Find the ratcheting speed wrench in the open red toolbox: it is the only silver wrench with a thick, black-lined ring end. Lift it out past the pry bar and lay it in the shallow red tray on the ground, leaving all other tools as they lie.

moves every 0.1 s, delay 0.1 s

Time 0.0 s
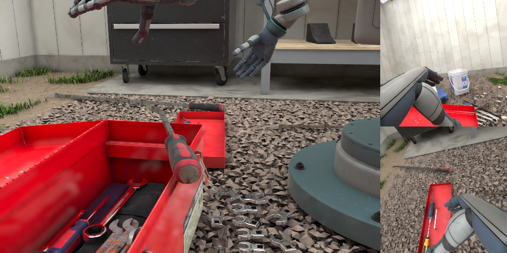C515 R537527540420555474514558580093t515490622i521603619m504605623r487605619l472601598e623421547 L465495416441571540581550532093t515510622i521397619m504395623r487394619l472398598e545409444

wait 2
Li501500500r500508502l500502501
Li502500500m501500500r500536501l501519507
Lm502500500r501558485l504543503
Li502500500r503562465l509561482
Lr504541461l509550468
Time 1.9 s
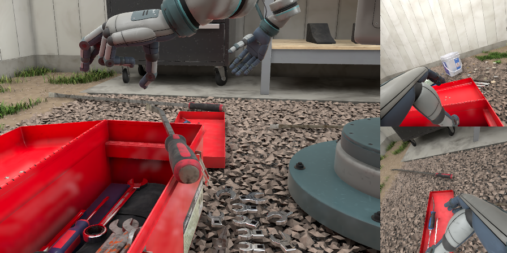C515 R535527557420555474514559580093t515490622i521603619m504605623r487605619l472601598e626423549 L470516403465587534594533511084t515501622i524403621m506402623r491468578l482467570e528417436

L503533489491507488500i500505501m500505500
L499534493491508488500t500499500i500504501m501504500l500500501
L496535496491508488500t500498500i500504501m501504500
L495538498491508487500t500497500i500505501m500505500
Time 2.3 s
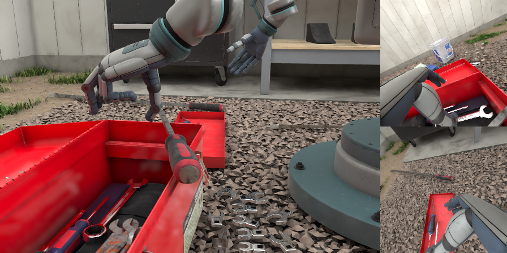C515 R534527561420555474514559580093t515490622i521603619m504605623r487605619l472601598e625423549 L472531397486596525599516496074t515496622i524409622m506407623r491469578l481468570e521425434

L494538500491508488500t500497500i500505500m500504500
L494541502491508488500t500497500i500503500m500505500e488532509
L494544502491508488500t500496500i500504500m500506500
L496540502493506490500t500499500i500511500m500512500
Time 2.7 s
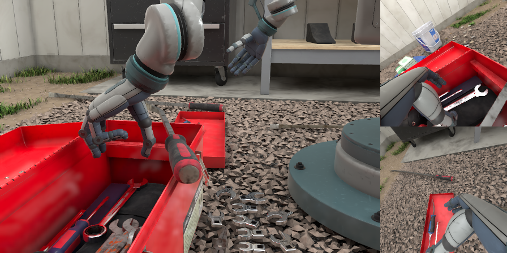C515 R534527561420555474514558580093t515490622i521603619m504605623r487605619l472601598e625423549 L471548397507599512598495483064t515493622i524415623m506413623r491469578l481468570e515437436

L498532502495504493500t500503500i500511500m500512500
L499520501497503497500i500509500m500512500
Li500507500m500506500
L500501500499500500500t500492499m500503499r500500499l501500500
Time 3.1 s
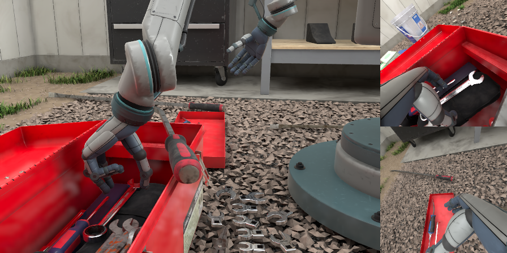C515 R534527561420555474514558580093t515490622i521603619m504605623r487605619l472601598e625423549 L470562397519598503596483477053t515494622i524426623m506426623r491469578l481468570e512448437

Lt501475497i499511498m500509497r500501497l501500497
Lt500488500i500501500m500501500r500500499l501500500
Lt499490500
Lt499500500i500499500m500500501
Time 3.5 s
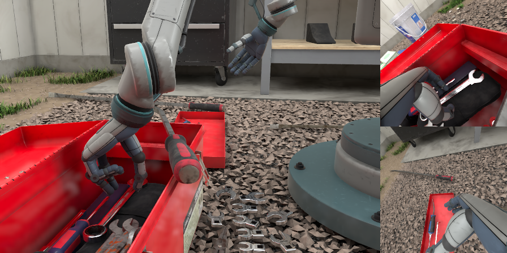C515 R534527561420555474514558580093t515490622i521603619m504605623r487605619l472601598e625423549 L470562397519598502596482477029t516477621i523434622m506434622r491469577l482468569e512448438

Lt501480494i499510497m499510496r500501497l501500498
L499502500t500498500i500499500m500499500r500499500l500500501
L498505500t500501501
L498506500r500499501
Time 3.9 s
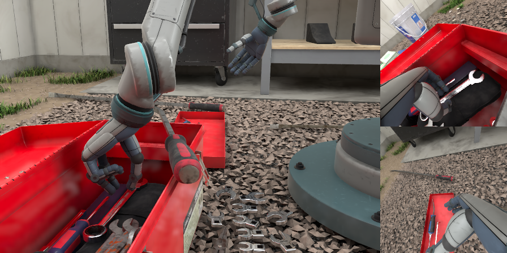C515 R534527561420555474514558580093t515490622i521603619m504605623r487605619l472601598e625423549 L470562397519598502596483477015t516467619i523437621m506437621r491469577l482468568e512449438

L498505500l500499501
L497505499
L498506499
L499506500
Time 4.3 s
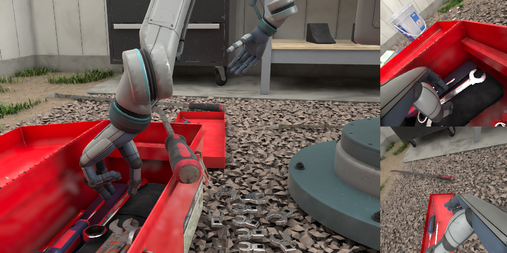C515 R534527561420555474514558580093t515490622i521603619m504605623r487605619l472601598e625423549 L469565397519598503596482477030t515475622i523431623m506430623r491468578l482468570e511451437

L499505500
L499505500
L500506500
L500506500
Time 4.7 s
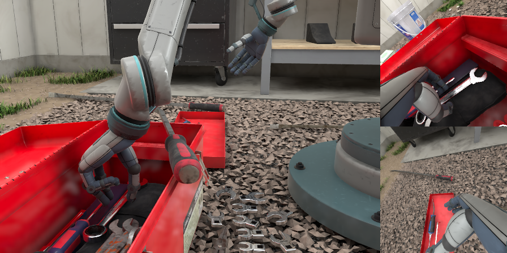C515 R534527561420555474514558580093t515490622i521603619m504605623r487605619l472601598e625423549 L468567397519598502596482477030t515475622i523430623m506430623r491468578l481468570e510453436

L500506500
L500505500
L500505500
L500506500
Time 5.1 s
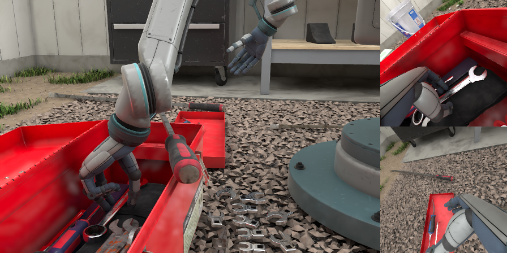C515 R534527561420555474514558580093t515490622i521603619m504605623r487605619l472601598e625423549 L468570397519598502596482477030t515475622i523430623m506430623r491468578l481468570e510455436

L500506500
L500500500
hold
hold
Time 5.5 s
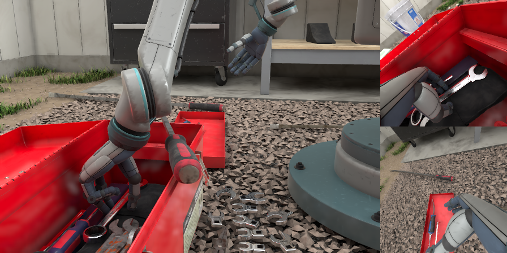C515 R534527561420555474514558580093t515490622i521603619m504605623r487605619l472601598e625423549 L468571396519598502596482477030t515475622i523430623m506430623r491468578l481468570e509456436

hold
hold
hold
Lt500498500i500501500m500501500
Lt500495500i500505500m500505500
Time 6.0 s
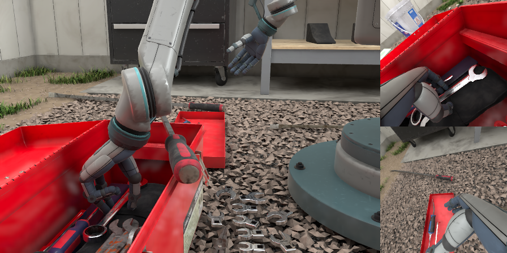C515 R534527561420555474514558580093t515490622i521603619m504605623r487605619l472601598e625423549 L468571396519598502596482477030t515475622i523430623m506430623r491468578l481468570e510456436

hold
Lt500495500i500506500m500505500
Lt500496500i500506499m500505500
Lt500496500i500505499m500505500
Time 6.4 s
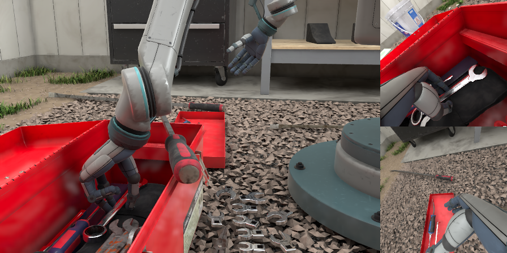C515 R534527561420555474514558580093t515490622i521603619m504605623r487605619l472601598e625423549 L468571396519598502596482477022t515472622i524435623m506435623r491468578l481468570e510456436

Lt500495500i500501500m500505500
Lt500495500i500498501m500506500
Lt500495500m500507499
Lt499500500m500508499
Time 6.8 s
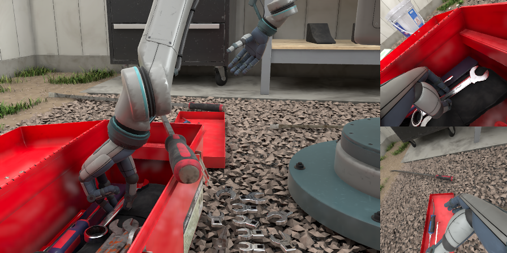C515 R534527561420555474514558580093t515490622i521603619m504605623r487605619l472601598e625423549 L468571397518598502596483477015t515467622i524438623m507437624r491468578l481468570e510456436

Lt500498499i500502500m500505498
Lt501491497i499505499m499507497r500501498l501500499
Lt502483494i499509498m499510495r500501496l501501496
Lt502481493i499509498m499512495l502501496
Lr500501496l502501496
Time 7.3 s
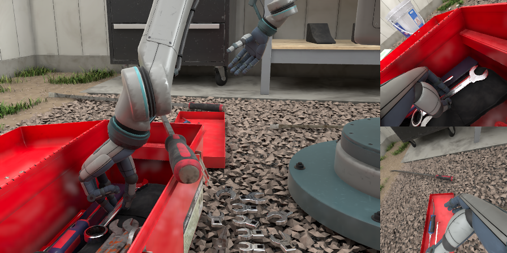C515 R534527561420555474514558580093t515490622i521603619m504605623r487605619l472601598e625423549 L468571397518598502596483477012t515465622i523439623m507439624r491469577l482468569e510456436

Li499509498m499513495r500501496l502500496
Lr500501496l501500496
Lr500501496l501501496
Lr500501496l501501496
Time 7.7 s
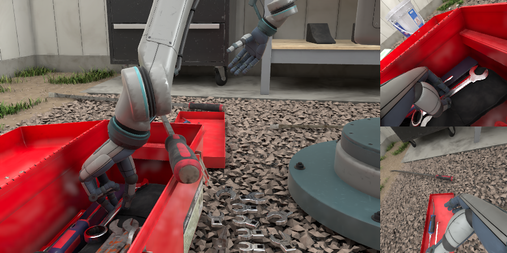C515 R534527561420555474514558580093t515490622i521603619m504605623r487605619l472601598e625423549 L468571397518598502596483477010t516465622i524440622m507440624r492470572l483469563e510456436

hold
Lr500501496l500500497e497492487
L500501500e495478469
Lr500500496e495472455
